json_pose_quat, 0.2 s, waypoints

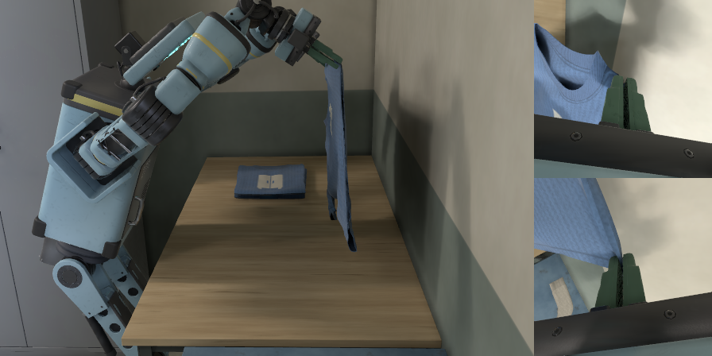R 627 -361 633, 83 0 -55, 55 -1 83, 3. L 646 300 527, 75 -1 -66, 66 -2 75, 3. Base. Camera 529 -1630 831, -4 94 -34, 100 3 -3
{"right": {"position": [0.627, -0.361, 0.633], "rotation": [0.331, 0.627, 0.619, 0.338], "gripper": 0.003}, "left": {"position": [0.646, 0.300, 0.527], "rotation": [0.294, 0.650, 0.637, 0.292], "gripper": 0.003}, "base": [0.000, 0.000, 0.000]}

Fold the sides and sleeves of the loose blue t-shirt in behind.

{"right": {"position": [0.616, -0.360, 0.624], "rotation": [0.334, 0.625, 0.618, 0.340], "gripper": 0.001}, "left": {"position": [0.634, 0.300, 0.518], "rotation": [0.295, 0.649, 0.636, 0.295], "gripper": 0.002}, "base": [-0.001, 0.000, 0.000]}
